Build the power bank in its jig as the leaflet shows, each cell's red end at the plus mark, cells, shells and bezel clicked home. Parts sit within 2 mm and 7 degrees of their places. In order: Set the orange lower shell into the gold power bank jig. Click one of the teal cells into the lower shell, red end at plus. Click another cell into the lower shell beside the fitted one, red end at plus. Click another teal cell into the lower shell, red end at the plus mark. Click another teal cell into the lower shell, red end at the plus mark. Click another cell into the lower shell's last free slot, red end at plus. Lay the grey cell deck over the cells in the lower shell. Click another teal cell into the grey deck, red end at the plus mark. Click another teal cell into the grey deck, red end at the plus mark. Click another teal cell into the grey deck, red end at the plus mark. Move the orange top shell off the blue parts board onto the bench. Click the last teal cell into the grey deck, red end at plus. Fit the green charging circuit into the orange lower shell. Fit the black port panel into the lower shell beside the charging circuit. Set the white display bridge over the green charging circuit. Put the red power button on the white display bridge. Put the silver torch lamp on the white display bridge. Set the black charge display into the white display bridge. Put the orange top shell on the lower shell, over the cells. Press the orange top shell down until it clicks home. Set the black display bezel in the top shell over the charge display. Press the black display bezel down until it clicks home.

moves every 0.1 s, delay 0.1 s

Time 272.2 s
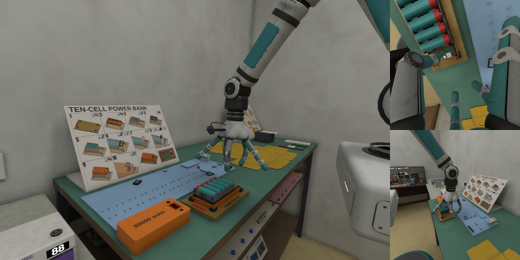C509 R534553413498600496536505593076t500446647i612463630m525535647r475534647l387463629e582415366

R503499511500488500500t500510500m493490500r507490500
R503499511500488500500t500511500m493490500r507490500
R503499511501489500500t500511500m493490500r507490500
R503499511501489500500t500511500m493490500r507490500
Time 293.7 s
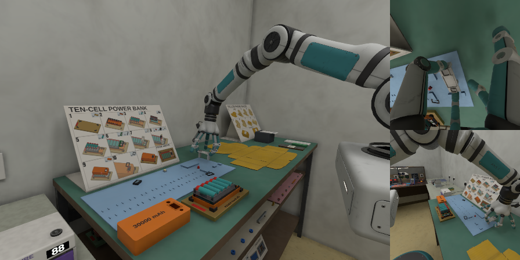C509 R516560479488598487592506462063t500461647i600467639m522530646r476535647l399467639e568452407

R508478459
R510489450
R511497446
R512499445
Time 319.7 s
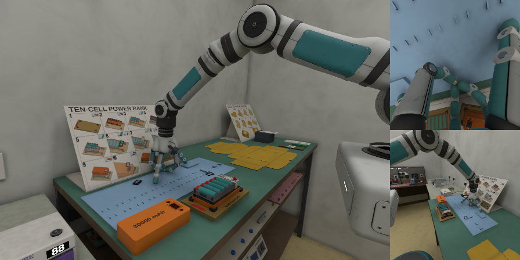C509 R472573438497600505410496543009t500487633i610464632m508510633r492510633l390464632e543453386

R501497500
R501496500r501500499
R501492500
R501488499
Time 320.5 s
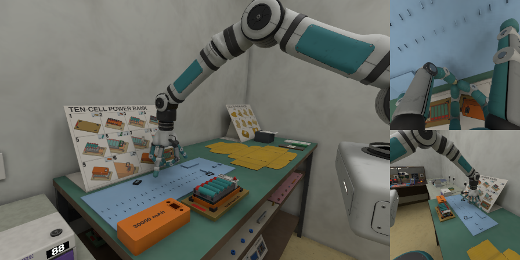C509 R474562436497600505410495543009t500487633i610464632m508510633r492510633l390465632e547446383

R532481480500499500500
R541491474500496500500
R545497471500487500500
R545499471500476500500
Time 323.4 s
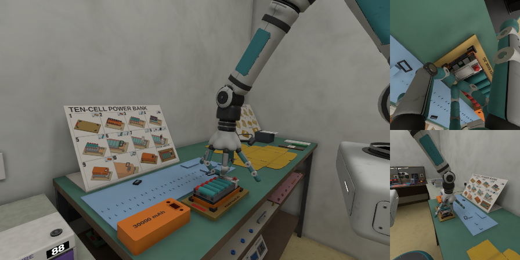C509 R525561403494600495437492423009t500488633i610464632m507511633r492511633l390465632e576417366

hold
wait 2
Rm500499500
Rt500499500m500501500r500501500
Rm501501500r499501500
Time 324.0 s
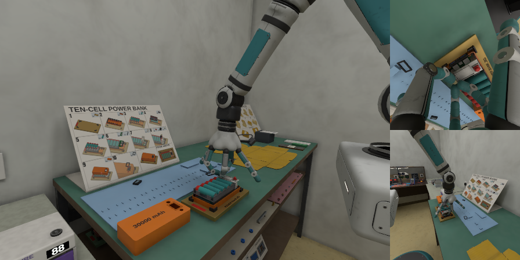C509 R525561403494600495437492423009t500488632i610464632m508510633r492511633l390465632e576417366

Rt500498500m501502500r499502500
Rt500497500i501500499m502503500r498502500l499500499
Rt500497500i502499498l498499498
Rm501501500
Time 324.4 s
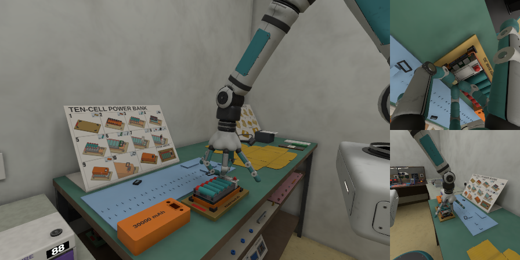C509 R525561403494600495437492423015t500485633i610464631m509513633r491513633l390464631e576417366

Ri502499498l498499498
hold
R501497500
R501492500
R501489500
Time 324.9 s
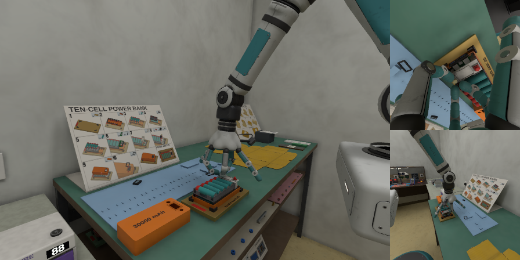C509 R525559403494600495437492423016t500484633i612463630m510513633r490513633l388464630e576417366

R501490500
R501493500
hold
hold
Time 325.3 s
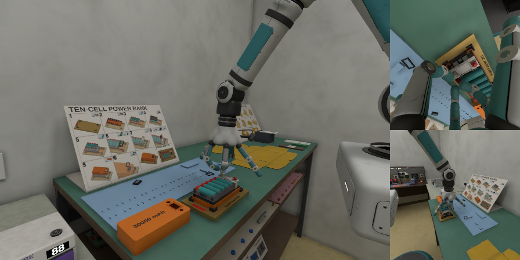C509 R525557403494600495437492423016t500484633i612463629m510513633r490513633l388464629e578416364

hold
R501493500
R502489500
R502491500
hold
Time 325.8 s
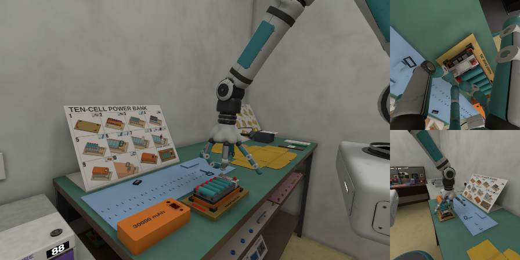C509 R525554403494600495437492423016t500484633i612463629m510513633r490513633l388464629e580415363

hold
hold
R501499500
Rt500491507m505507507r495507507
Rt500472515m518525516r482526516
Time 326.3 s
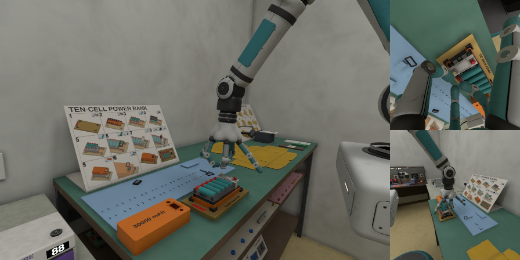C509 R525554403494600495437492423017t500483633i612463629m510513633r490513633l388464629e580415363

Rt500445516m530542516r470542516
Rt500440508m537550507r463550507
Rt500457500m527537499r473537499
Rt500477496m516522496r484522496
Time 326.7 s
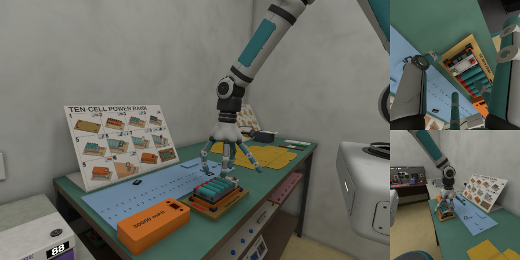C509 R525554403494600495437492423144t500419650i612463629m547564650r453564650l388464629e580415363

Rt500491497m506509497
hold
hold
hold
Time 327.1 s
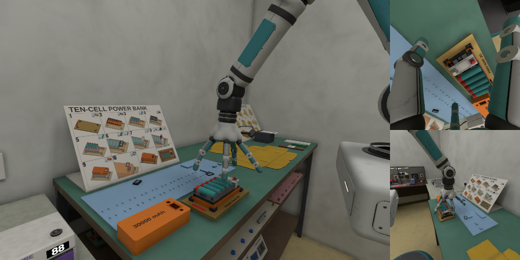C509 R525554403494600495437492423158t500410647i612463629m553573647r447573647l388464629e580415363

R501497500t500507500m499498500r501498500
R501495500t500511500m497495500r504495500
R500493500t500512500m495493500r505493500
R499492500t500509499m494492499r506492499
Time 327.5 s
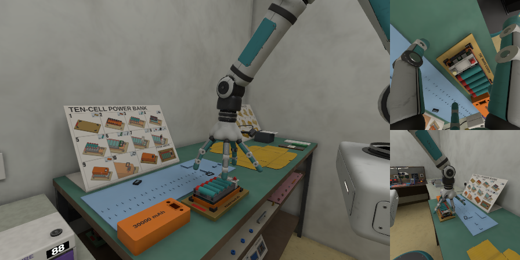C509 R525552403494600495437492423149t500420647i612463629m549568647r451568647l388464629e581414362

R495494500500502500500t500506499m494492499r506492499
R492497501500504500500t500505500m494492500r506492500
R489499501500505500500t500504500m494492500r506492500
R488499501500506500500t500505500m493491500r506491500
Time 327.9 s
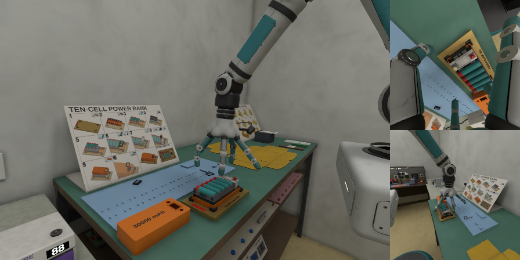C509 R521551404494600495433493426127t500428646i612463629m542558647r458558647l388464629e580415362

R486499501500506500500t500506500m493491500r506491500
R485499501500507500500t500507500m493491500r507491500
R484499501500507500500t500507500m493491500r507491500
R484499502501507500500t500508500m493490500r507491500
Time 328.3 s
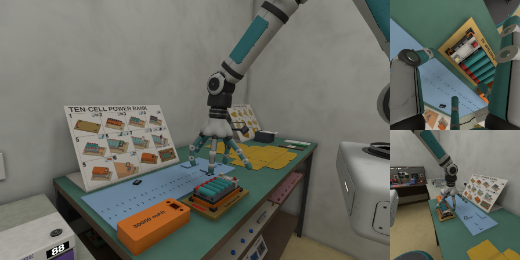C509 R514551404494600496426493433104t500436646i612463629m534547647r466547647l388464629e576416363

R484499502501507500500t500508500m493490500r507490500
R484499501500507500500t500508500m493490500r507490500
R484499502500508500500t500508500m493490500r507490500
R484500502500508499500t500509500m493490500r507490500
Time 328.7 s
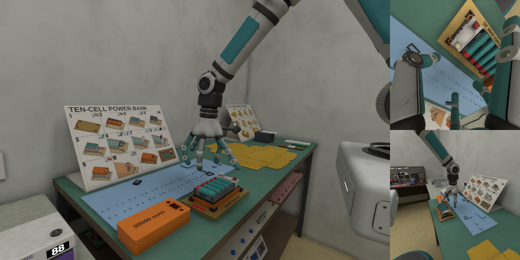C509 R508551405494600497420494440082t500444646i612463629m527537647r473538647l388464629e572418364

R483499501500507499500t500510500m493490500r507490500
R483499501500507500500t500511500m493490500r507490500
R484499502500507500500t500511500m493490500r507490500
R484499502500507500500t500511500m493490499r507490499
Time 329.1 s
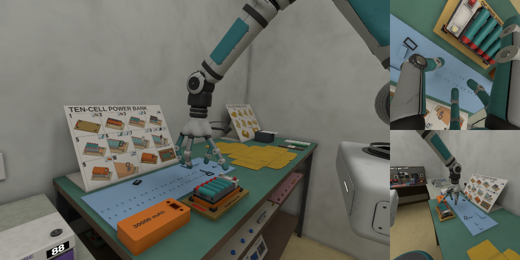C509 R499551406495600498413495451052t500459646i612463629m518524647r482525647l388464629e567421365

R483499502500508500500t500511500m493490499r507490499
R484499501500508500500t500511500m497495500r504495500
R484499501501507500500t500511500m497496500r503496500
R484499502501507500500t500511500m498497500r503497500
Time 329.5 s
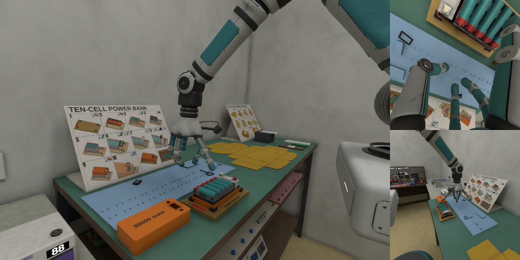C509 R492551406496600499408496461029t500472647i612463629m512516647r488517647l388464629e563424366

R484499502500507500500t500509500m499499500r501499500
R483499502500507500500t500508496i498501502m494492496r506491496l502501502
R483499501500507500500t500501500i501500500m499499500r501499500l499500500
R484499501500508500500t500502501
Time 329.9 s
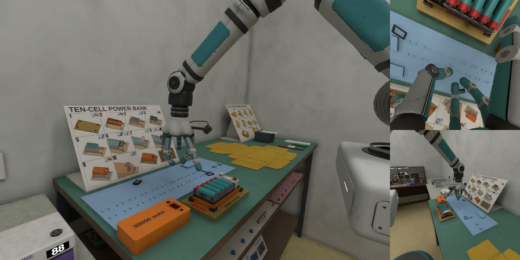C509 R485551407496600500405496470015t500482645i612464630m509512645r491512645l388464630e558427367

R484499502500508500500t500508496i499500501m496495496r504495496l501500501
R484499502500507499500t500523485i496501503m488484487r512483487l504501503
R484499502500507499500t500500501i501500499m501502501r499502501l499500499
R484499502500507500500t500501501i500500499m498499500r502499500l500500499
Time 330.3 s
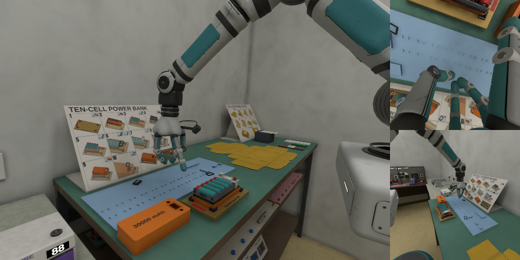C509 R477551407498600500402498481000t500494639i610464632m506505641r494505641l390464632e553431368

R484499502500507500500t500494504i494502505m500504502r500504502l506502505
R484499501500507500500t500494504i502499498m503505503r497505503l498499498
R483499501500508500500t500493504
R484499502500508500500
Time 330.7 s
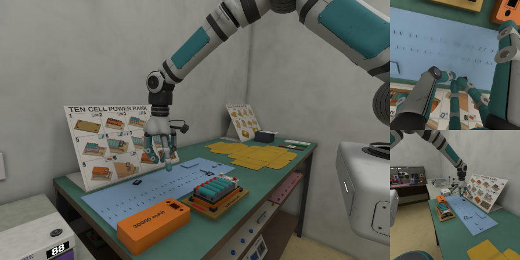C509 R470551408498600500400498492011t500486645i609464632m508511645r492511645l391465632e549435369

R484499502500507500500m501502501
R484500502500507500500
R484501502500507500500
R484502502500507500500
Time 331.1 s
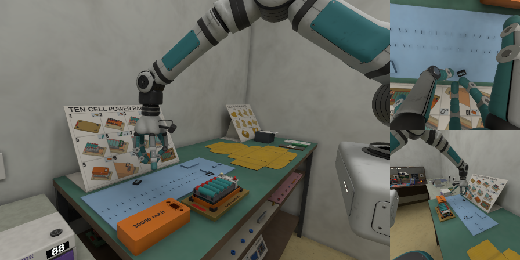C509 R461551409499600500400499504017t500483647i613463629m510513647r490513647l387463629e544440370

R485505501500507500500
R486507501500507500500
R489510501499505500500
R491511501499504500500
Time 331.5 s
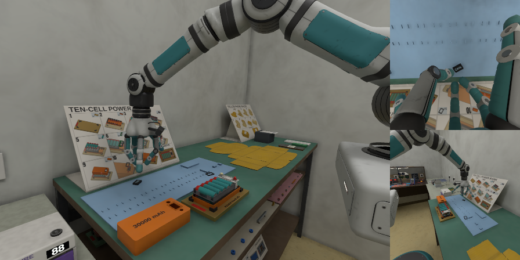C509 R455554409500600500401500513017t500483647i613463629m510513647r490513647l387463629e539447371

R493512501500503500500
R495512501500503500500
R497511501
R499510501
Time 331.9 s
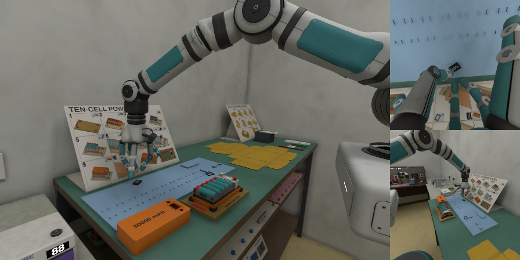C509 R452559409500600500402500518017t500483647i613463629m510513647r490513647l387463629e536452372

R500508500
R500507500
R501506500500501500500
R501505500
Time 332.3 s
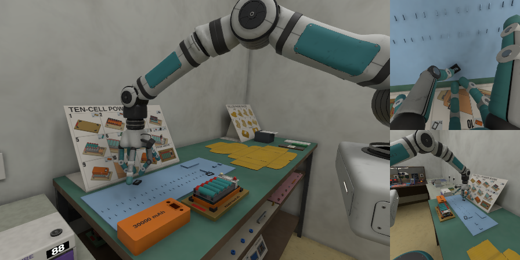C509 R452564410500600500402500518017t500483647i613463629m510513647r490513647l387463629e535454373

R501503500
R501502500
hold
hold
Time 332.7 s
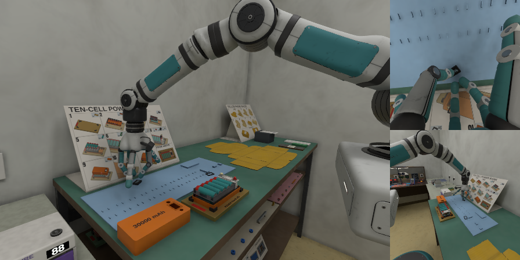C509 R451565410500600500402500519017t500483647i613463629m510513647r490513647l387463629e534455373

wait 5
R502504501
R502508501
R502509501
R502507500
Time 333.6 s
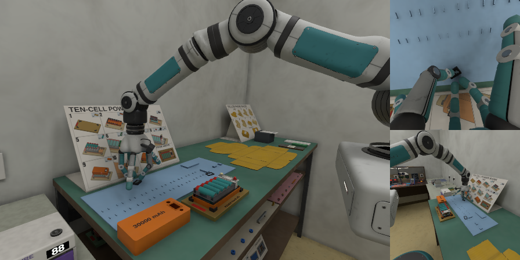C509 R452568410500600499402500518017t500483647i613463629m510513647r490513647l387463629e534457373

R502504500
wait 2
Rm499499500r502499500
Rm497496500r504496500
hold
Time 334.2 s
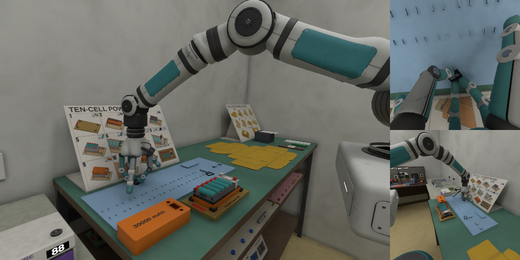C509 R452569410500600500402500518015t500483647i613463629m509512647r491512647l387463629e534457373

Rm497496500r503495500
Rt500503499i499500501m499499499r501498499l501500501
Rt500504499i497501503m498498499r502497498l503501503
Ri495502505l505502504
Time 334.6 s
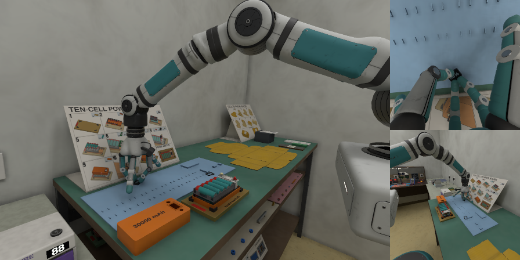C509 R452569410500600500402500518010t500485646i612463630m508510647r493510647l388463630e534457373

Ri495502504l505502504
Ri497501502l504501503
Rm499499499l502501502
Ri499500501
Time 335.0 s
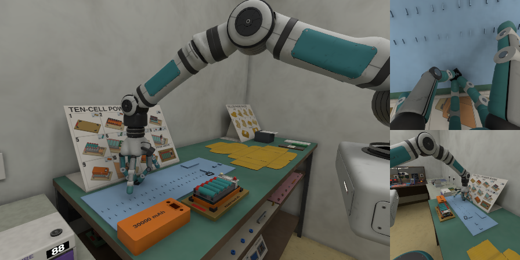C509 R452569410500600500402500518009t500486646i607465633m507510647r493510647l393466634e534457373

hold
R501499500i498501502l501500501
hold
R501497500
R501495500
R501491500
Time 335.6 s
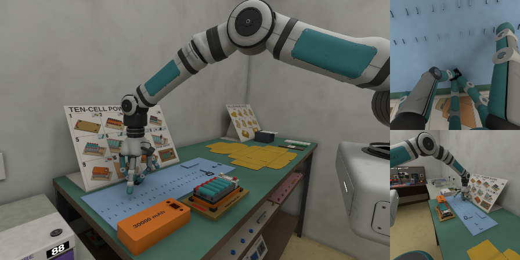C509 R452569410500600500402500518009t500486646i606466635m507509647r493509647l394466635e534457373

R502488500
R504481500500501501500
R506475500500504500500
R513469500500509500500
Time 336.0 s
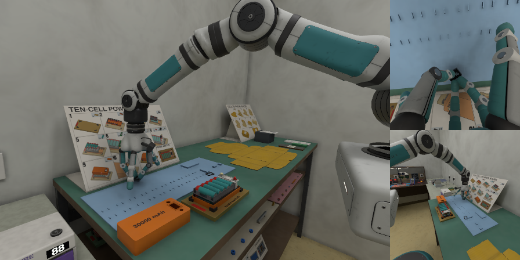C509 R453561410500600500402500521009t500486646i606466635m507509647r493509647l394466635e536452372

R522469498500516500500
R536475496500527500500
R548486495500536499500
R555494495500540500500
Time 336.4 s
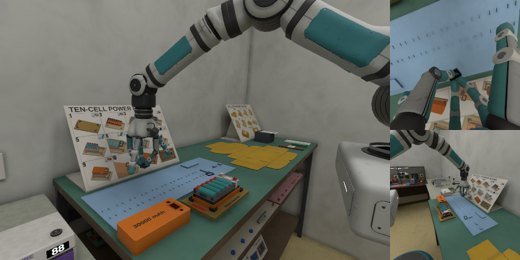C509 R464552408500600500413500549009t500486646i606466635m507509647r493509647l394466635e547437369

R556498494500542500500
R557499493499543500500
R556500493499543499500
R557499494499542499500
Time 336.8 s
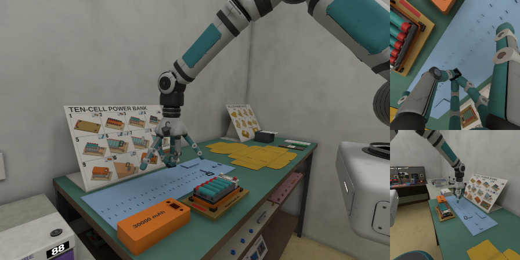C509 R491551405499600500465500594009t500486646i606466635m507509647r493509647l394466635e561425366

R556499494500542500500
R556499494500542500500
R554500493500541499500
R549500494499537499500
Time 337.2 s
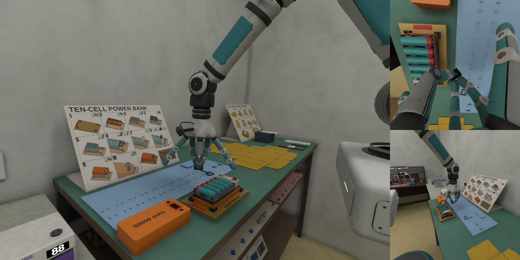C509 R511551403499600500519500598009t500486646i606466635m507509647r493509647l394466635e575416362

R542500495499532500500
R534501497500525500500
R526504497500519499500
R515507498500511499500
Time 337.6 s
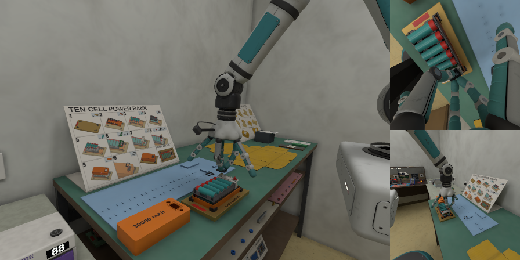C509 R528552401499600500559501581009t500486646i606466635m507509647r493509647l394466635e582413359

R506508499500504499500
R502505500
R501502500500500500500
hold
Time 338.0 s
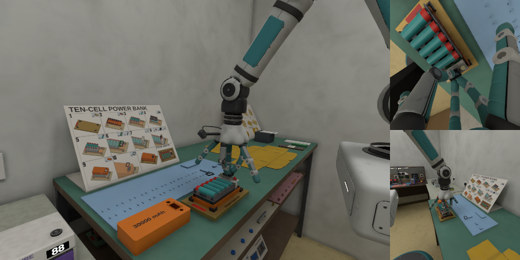C509 R530555400500600500564500576009t500486646i606466635m507509647r493509647l394466635e582413360

hold
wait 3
R502500500501500501500
R502502500502500502500
R501503500
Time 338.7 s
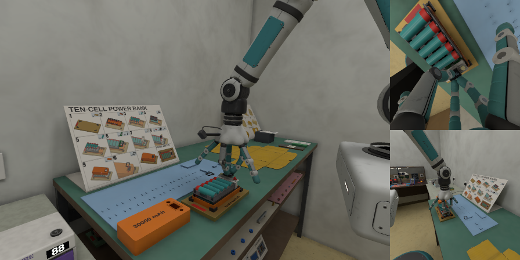C509 R531555400499600501565500576009t500486646i606466635m507509647r493509647l394466635e582413360

R501503500
R501503501
R501502500
R501501500
